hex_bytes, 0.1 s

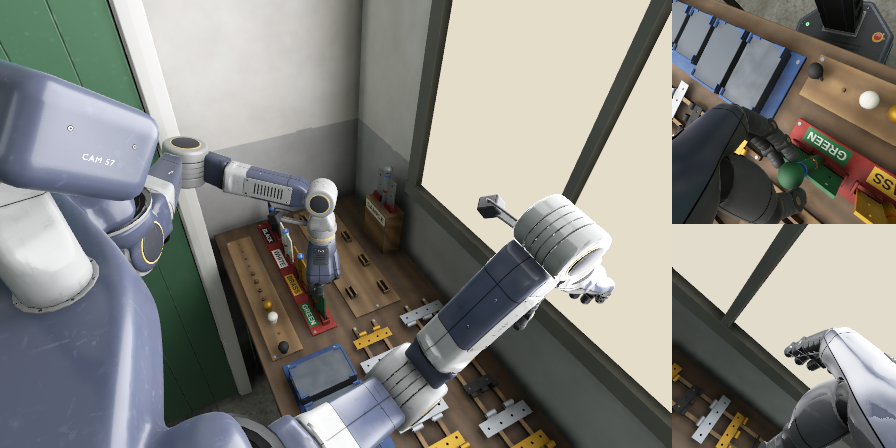R 315 491 377, 0 100 0, 83 0 55, 96, tips 15 -12 123, 21 106 124, 4 106 125, -13 107 122, -28 104 102. L -47 758 661, 0 91 41, 0 -41 91, 27, tips 16 -25 125, 24 -66 126, 6 -67 125, -10 -42 56, -22 -42 51. Base. Camera 1749, 0 66 75, 100 0 0

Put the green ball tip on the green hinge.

8008008008008008000008008008008008008008008008008008008008008008007FA7FE7FC801923582AAC7F57F380080080080080080080080080D80D80D80D833800800800
